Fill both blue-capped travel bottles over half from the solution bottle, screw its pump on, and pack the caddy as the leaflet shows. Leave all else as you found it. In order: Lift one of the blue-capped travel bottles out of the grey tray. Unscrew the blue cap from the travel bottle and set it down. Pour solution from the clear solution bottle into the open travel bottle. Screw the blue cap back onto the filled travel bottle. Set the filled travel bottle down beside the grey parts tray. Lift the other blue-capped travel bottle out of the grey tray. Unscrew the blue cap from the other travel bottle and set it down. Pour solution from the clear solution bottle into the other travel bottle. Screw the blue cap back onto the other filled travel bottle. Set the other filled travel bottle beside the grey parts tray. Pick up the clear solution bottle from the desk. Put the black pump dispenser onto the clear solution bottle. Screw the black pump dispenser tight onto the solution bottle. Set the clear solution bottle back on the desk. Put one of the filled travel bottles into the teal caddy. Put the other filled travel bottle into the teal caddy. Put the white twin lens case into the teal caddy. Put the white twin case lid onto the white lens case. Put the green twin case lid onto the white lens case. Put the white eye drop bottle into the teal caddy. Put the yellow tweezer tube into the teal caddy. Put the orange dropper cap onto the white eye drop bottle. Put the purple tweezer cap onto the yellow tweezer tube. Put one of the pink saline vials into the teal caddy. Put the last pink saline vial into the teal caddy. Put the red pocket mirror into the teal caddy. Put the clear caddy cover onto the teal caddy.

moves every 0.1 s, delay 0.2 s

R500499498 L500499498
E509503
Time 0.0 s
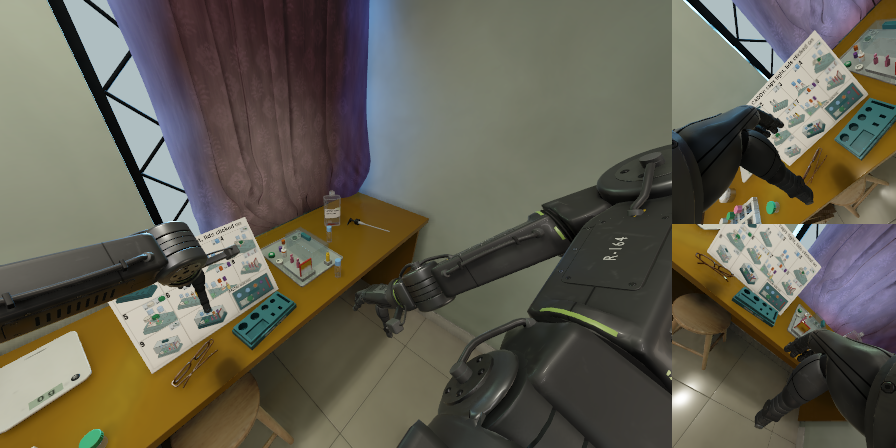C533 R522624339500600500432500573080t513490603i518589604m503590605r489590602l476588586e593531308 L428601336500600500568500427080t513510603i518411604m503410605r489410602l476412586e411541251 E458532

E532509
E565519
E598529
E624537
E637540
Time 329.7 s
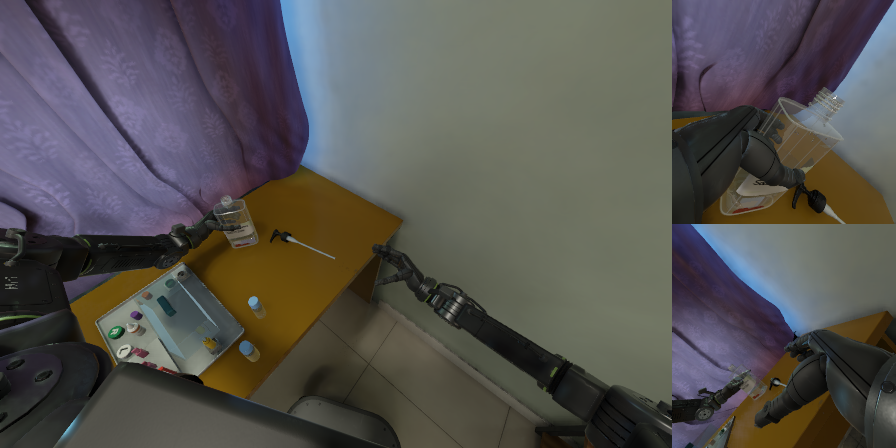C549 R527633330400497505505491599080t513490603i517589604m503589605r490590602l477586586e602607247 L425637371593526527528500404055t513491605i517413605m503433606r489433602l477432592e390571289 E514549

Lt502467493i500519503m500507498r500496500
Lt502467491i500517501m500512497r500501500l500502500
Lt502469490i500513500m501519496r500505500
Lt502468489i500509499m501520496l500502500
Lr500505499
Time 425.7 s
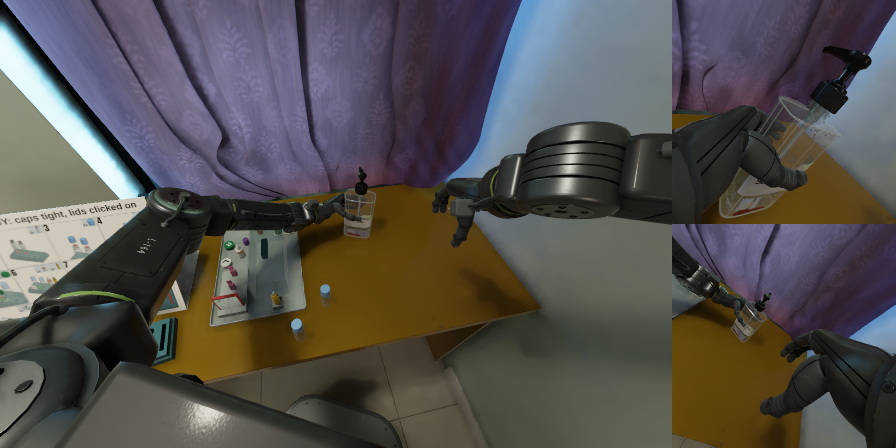C549 R548579317500600500495500600062t512502604i520577605m506576605r491534556l482533550e615524255 L518630374595524478477505403067t514498604i517416606m503422606r489422602l476421590e432578316 E514549

Li500499500
Lt500499500i500503501
hold
Li500502501
hold
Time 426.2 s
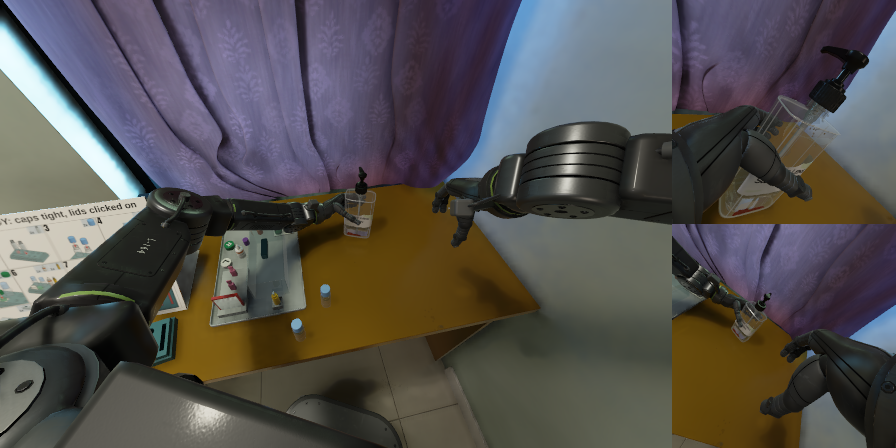C549 R548579317500600500495500600062t512502604i520577605m506576605r491534556l482533550e615524255 L518630374595524478477505403080t513508604i517409603m503414606r489414602l476414587e432578316 E514549

hold
Li500502501
L495496500i500503501
L484488502i500503501
L472480505
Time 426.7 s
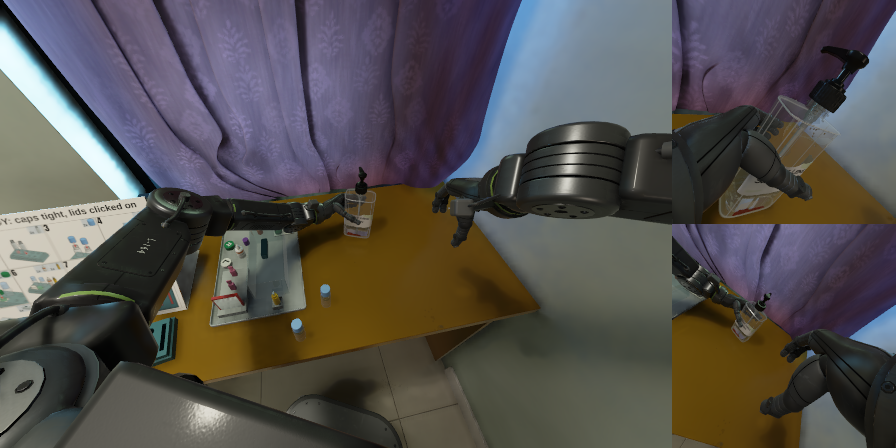C549 R548579317500600500495500600062t512502604i520577605m506576605r491534556l482533550e615524255 L518630374595524478477505403080t513507604i517411604m503414606r489414602l476415587e432578316 E514549

L463475507
L460470508
L459465508
L463463507
L471466505
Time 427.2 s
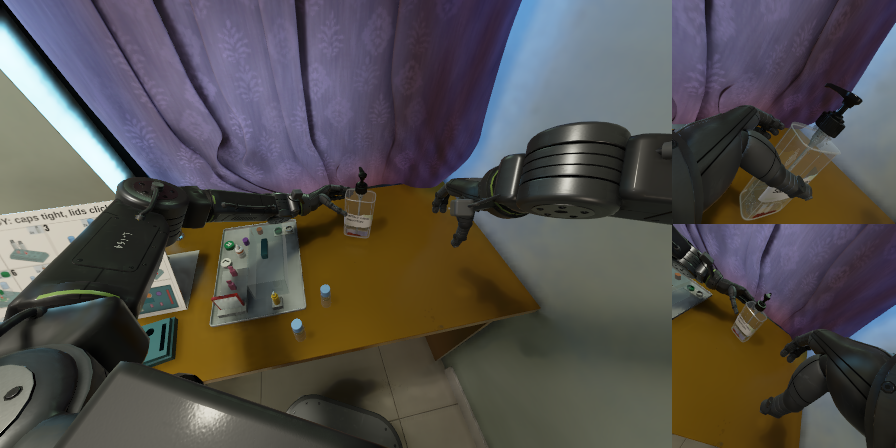C549 R548579317500600500495500600062t512502604i520577605m506576605r491534556l482533550e615524255 L505620377595524479477505403080t513507604i517414605m503414605r489414602l476415587e421569315 E514549

L481473503
L490485501
hold
hold
hold
